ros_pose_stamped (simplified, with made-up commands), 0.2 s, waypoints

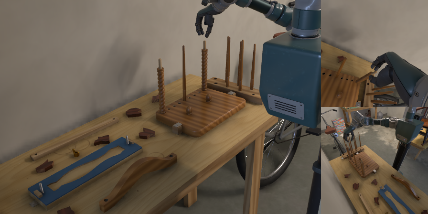R 590 -259 1123, 11 -1 -99, 97 -20 11, 21, tips 15 29 124, 23 65 126, 6 65 125, -10 41 66, -21 39 60. Base. Camera -337 947 1558, 63 -63 -46, -72 -69 -5
pose: {position: {x: 0.5901, y: -0.2588, z: 1.1225}, orientation: {x: 0.775, y: 0.630, z: 0.041, w: 0.038}}
gripper: {position: 0.0210}
thumb: {thumb_x: 0.0147, thumb_y: 0.0288, thumb_z: 0.1239}
index: {index_x: 0.0234, index_y: 0.0650, index_z: 0.1256}
middle: {middle_x: 0.0062, middle_y: 0.0646, middle_z: 0.1251}
ring: {ring_x: -0.0097, ring_y: 0.0405, ring_z: 0.0656}
little: {little_x: -0.0214, little_y: 0.0393, little_z: 0.0597}
base: {forward: 0.0000, left: 0.0000, turn_left: 0.000}

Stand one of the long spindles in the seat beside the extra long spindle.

pose: {position: {x: 0.5766, y: -0.3131, z: 1.1223}, orientation: {x: 0.781, y: 0.623, z: 0.037, w: 0.040}}
gripper: {position: 0.0211}
thumb: {thumb_x: 0.0148, thumb_y: 0.0291, thumb_z: 0.1240}
index: {index_x: 0.0234, index_y: 0.0655, index_z: 0.1253}
middle: {middle_x: 0.0062, middle_y: 0.0637, middle_z: 0.1244}
ring: {ring_x: -0.0097, ring_y: 0.0405, ring_z: 0.0657}
little: {little_x: -0.0211, little_y: 0.0389, little_z: 0.0594}
